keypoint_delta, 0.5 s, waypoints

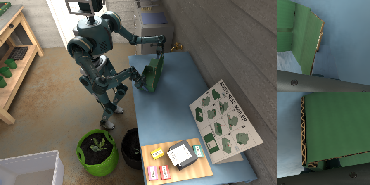R 67 945 852, 61 79 -13, 34 -11 94, 9. L 166 933 1184, -23 70 -67, 23 71 66, 0. Base. Camera 975, 0 76 65, 100 0 0

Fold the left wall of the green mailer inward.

R506502517496498490490504473 L479438442502510509494488489 B500500500
